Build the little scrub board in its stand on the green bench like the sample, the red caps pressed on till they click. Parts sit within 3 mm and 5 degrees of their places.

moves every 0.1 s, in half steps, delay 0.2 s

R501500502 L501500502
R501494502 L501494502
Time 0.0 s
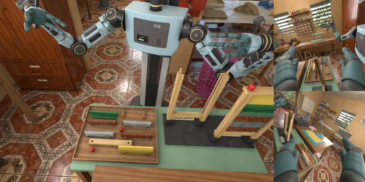C546 R417570406564511424435456438112t519434631i519566631m481566631r481434631e419628467 L582575383400507501502522597112t519566631i519434631m481434631r481566631e630638420

R501478502e500480500 L501480502e501480498
R501460502e498462499 L499460502e501462498
R499444502e498446499 L499446502e501446498
R499442504e500442500 L499442504e501442498
R499448504e502446501 L501448504e497446503
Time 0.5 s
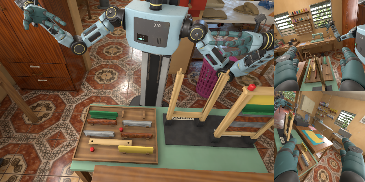C546 R417566406564511424435456438112t519434631i519566631m481566631r481434631e418623467 L582572383400507501502522598112t519566631i519434631m481434631r481566631e630633420

R501464502 L501464502e497462503
hold
hold
hold
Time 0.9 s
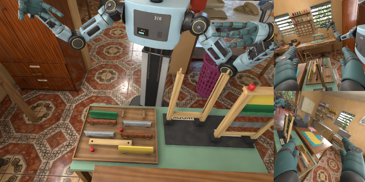C546 R417559406564511424435456438112t519434631i519566631m481566631r481434631e418617467 L582564383400507501502522597112t519566631i519434631m481434631r481566631e630627420

hold
hold
hold
B501505505
B502516517
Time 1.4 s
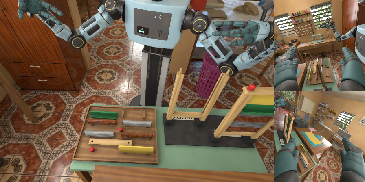C546 R417558406564511424435456438112t519434631i519566631m481566631r481434631e419616467 L582564383400507501502522597112t519566631i519434631m481434631r481566631e629626420

B503531532
B504544546
B505553555
B505557560
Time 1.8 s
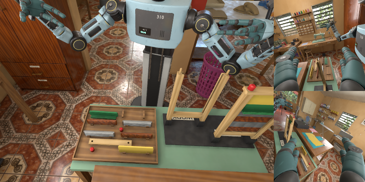C546 R424559399568511427437457435112t519434631i519566631m481566631r481434631e425616459 L590563383400508496498522597112t519566631i519434631m481434631r481566631e638626422

B504557560
B504553556
B504545547
R492500506 B503533535
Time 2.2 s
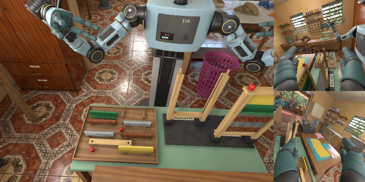C546 R466558370579512440450456425112t519434631i519566631m481566631r481434631e453616431 L632564383402507479481522596112t519566631i519434631m481434631r481566631e669626431

B502519520
hold
hold
hold
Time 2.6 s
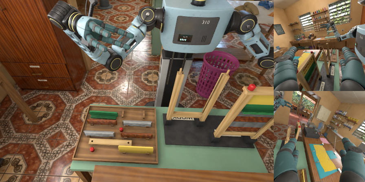C546 R493558357585512449459456420112t519434631i519566631m481566631r481434631e473616416 L657564389405506469471522593112t519566631i519434631m481434631r481566631e688626439

hold
hold
hold
hold
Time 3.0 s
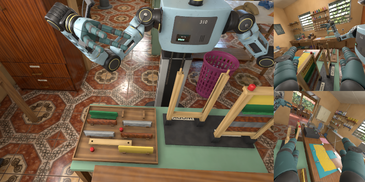C546 R490559357585511449458456420112t519434631i519566631m481566631r481434631e473616416 L654563389405507469471522593112t519566631i519434631m481434631r481566631e688626439

hold
hold
hold
hold
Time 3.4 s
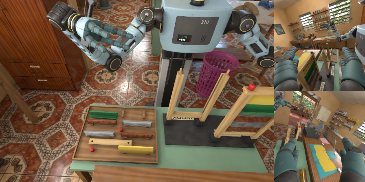C546 R492558357585511449458456420112t519434631i519566631m481566631r481434631e473616416 L655564389405507469471522593112t519566631i519434631m481434631r481566631e688626439

hold
R501498502
R508494502502498501500
R522488502508496500500
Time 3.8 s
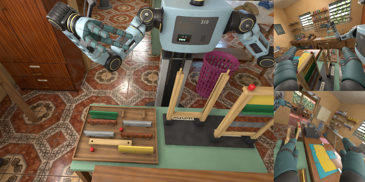C546 R491558357585511449458456420112t519434631i519566631m481566631r481434631e473616416 L655564389405507469471522593112t519566631i519434631m481434631r481566631e688626439

R543478502515492500500
R566470502523490500500
R586462503531488502500
R606458509540486507500
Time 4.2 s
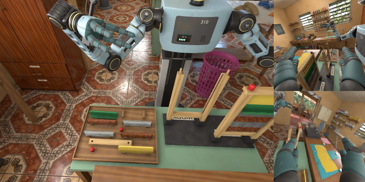C546 R496556357587514452460460417112t519434631i519566631m481566631r481434631e473613414 L655563389405507469471522593112t519566631i519434631m481434631r481566631e688626439

R622456515549488510500
R635460523558492514500
R643466531565500520500e507408460
R646478536570508526500e505402468
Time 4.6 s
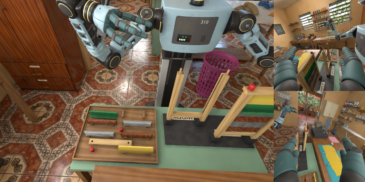C546 R513550358589527463468479408112t519434631i519566631m481566631r481434631e474603407 L655564389405507469471522593112t519566631i519434631m481434631r481566631e688626439

R640492541574520531500e500392479
R629510542577536536500e504386487 Le500500500
R613526542579552538500e504384495
R591542538578568540500e505378505
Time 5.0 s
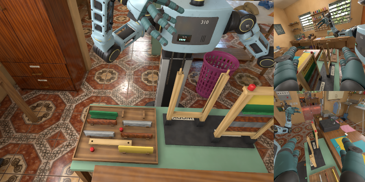C546 R533547362583548473466507406112t519434631i519566631m481566631r481434631e474591403 L655564389405507469471522593112t519566631i519434631m481434631r481566631e688626439

R565554528574586541500e501380519
R534562520568602540500e500382531
R504564509558616537500e499388541
R475564501549626532500e496394553
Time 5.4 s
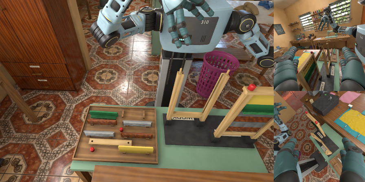C546 R551555368557579477429534439112t519434631i519566631m481566631r481434631e475567404 L655564389405507469471522593112t519566631i519434631m481434631r481566631e688626439

R450558494541632526500e496404559
R427550492530638521500e494414565
R411540492523638515500e493424569
R402532494514636510500e493432569
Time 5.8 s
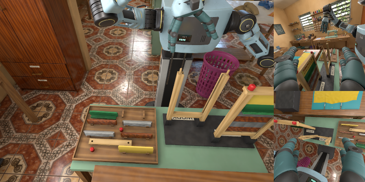C546 R548564368528593474404528499112t519434631i519566631m481566631r481434631e475554411 L655564389405507469471522593112t519566631i519434631m481434631r481566631e688626439

R397524496509632507500e493442569
R396518500503624503500e494452567
R399512505499612502500e493462562
R409508508498600499500e495470557
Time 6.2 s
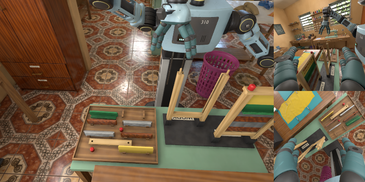C546 R534571367501597474429519568112t519434631i519566631m481566631r481434631e473543422 L655564389405507469471522593112t519566631i519434631m481434631r481566631e688626439

R420506511496586499500e495476548
R435504511496570499500e497482541
R450502509496554499500e498488531
R465502507498536499500e499492520
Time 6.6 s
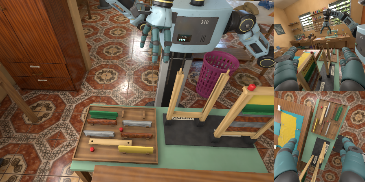C546 R518572368486597478479519596112t519434631i519566631m481566631r481434631e472538431 L655564389405507469471522593112t519566631i519434631m481434631r481566631e688626439

R480500505498520499500
hold
hold
hold
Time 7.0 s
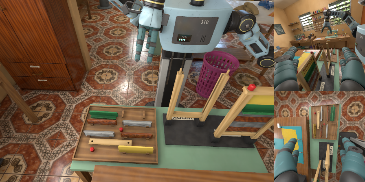C546 R511573369482596480503521598112t519434631i519566631m481566631r481434631e472536436 L655564389405507469471522593112t519566631i519434631m481434631r481566631e688626439

hold
hold
R499500504
R496500505
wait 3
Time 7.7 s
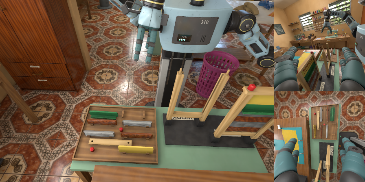C546 R511573369482596480504521598112t519434631i519566631m481566631r481434631e471536436 L655564389405507469471522593112t519566631i519434631m481434631r481566631e688626439

hold
R501522498t500508500i500492500m500492500r500508500e493512488
R500548492502500499500t500512500i500488500m500488500r500512500e484528477
R500582484503500497500t500511500i500489500m500489500r500511500e475548462
R500606479505500495500t500511499i500489499m500489499r500511499
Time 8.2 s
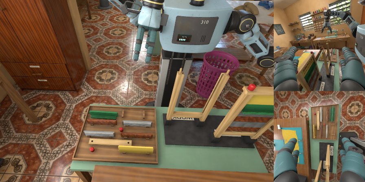C546 R511573369482596480504521598112t519436631i519564631m481564631r481436631e471537436 L655564389405507469471522593112t519566631i519434631m481434631r481566631e688626439

R501624475506500493500t500511500i500489500m500489500r500511500
R501632475508500492500t500511500i500489500m500489500r500511500
R503634476508498492500t500512500i500488500m500488500r500512500
R503634476509498490500t500512500i500489500m500489500r500511500e488554459
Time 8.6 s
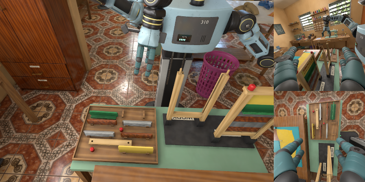C546 R511589365483597483504518598081t519452631i519549631m481549631r481451631e467544430 L655564389405507469471522593112t519566631i519434631m481434631r481566631e688626439

R501634473509498490500t500512500i500489500m500489500r500511500e491556458
R501636473509500490500t500512500i500488500m500488500r500512500e498554456
R501636473510500488500t500507500i500488500m500488500r500512500e500558456
R501636473511498489500t500505500i500495500m500495500r500505500e502564455
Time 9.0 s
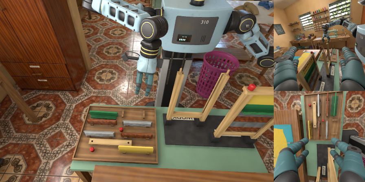C546 R512613360489599489504512599050t519469631i519535631m481535631r481465631e466554421 L655564389405507469471522593112t519566631i519434631m481434631r481566631e688626439

R501634475511498489500t500504500i500494500m500494500r500506500
R501636475510498488500t500504499i500494498m500494498r500506498
R500636477507500491500t500511497i500483495m500483495r500517495
R500636477504500493500t500501500i500499500m500499500r500501500
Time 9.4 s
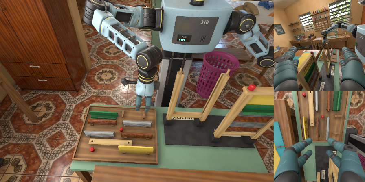C546 R513632357494600495505505600035t519475631i519527632m481527632r481473632e466561416 L655564389405507469471522593112t519566631i519434631m481434631r481566631e688626439

R501632480504500495500t500497501i500503501m500503501r500497501e522568458
R500626484
R499604487501500496500
R500578492
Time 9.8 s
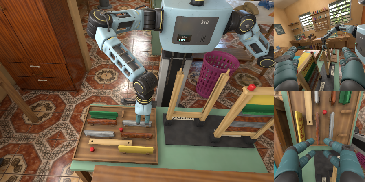C546 R513654353498600499505501600025t519479631i519520630m481520630r481480630e469571409 L655564389405507469471522593112t519566631i519434631m481434631r481566631e688626439

R499546496
hold
hold
hold
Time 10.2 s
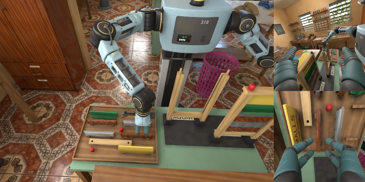C546 R513669351500600501505500600030t519477631i519523631m481523631r481477631e472579405 L655564389405507469471522593112t519566631i519434631m481434631r481566631e688626439

hold
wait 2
R500520500
R500542500t500504500i500496500m500496500r500504500
R500556500t500507498i500490497m500490497r500510497
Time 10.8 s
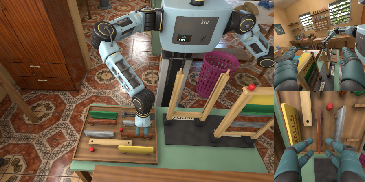C546 R513670351500600500505500600030t519477631i519523631m481523631r481477631e472579405 L655564389405507469471522593112t519566631i519434631m481434631r481566631e688626439

R498558499t500504500i500496500m500496500r500504500
R498550499t500508498i500489497m500489497r500511497
R499540502t500516494i500478491m500478491r500522491
R499524504t500498501i500503502m500503502r500497502
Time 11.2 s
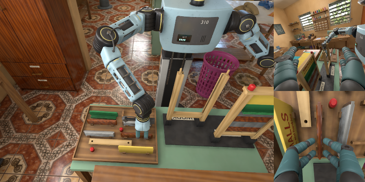C546 R513678350500600500505500600018t519482630i519517630m481517630r481483630e474583403 L655564389405507469471522593112t519566631i519434631m481434631r481566631e688626439

R499514504t500493503i500507503m500507503r500493503
Rt500505499i500490497m500490497r500510497
Rt500520491i500472485m500472485r500528485
Rt500528484i500462474m500462474r500538474
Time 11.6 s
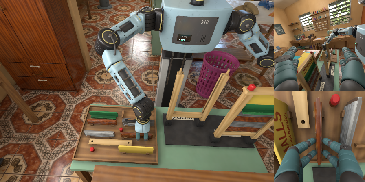C546 R513682350500600500505500600017t519483631i519516631m481516631r481484631e475585402 L655564389405507469471522593112t519566631i519434631m481434631r481566631e688626439

Rt500524486
Rm500465476
hold
hold
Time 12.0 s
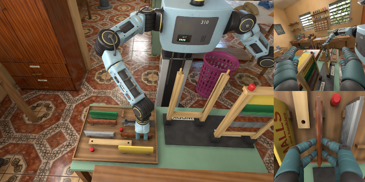C546 R513683350500600500505500600007t519488629i519511629m481511629r481488629e475586402 L655564389405507469471522593112t519566631i519434631m481434631r481566631e688626439

hold
R499480502
R499458502
R498426501
R499402502
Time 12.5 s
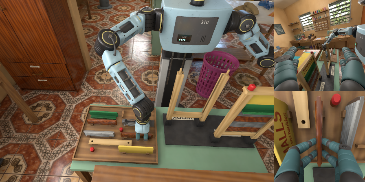C546 R513682350500600500505500600007t519488629i519511629m481511629r481488629e475585402 L655564389405507469471522593112t519566631i519434631m481434631r481566631e688626439

R501378504498500499500e477442525
R502364507496500499500
R504356509494500500500
R505352512492500500500
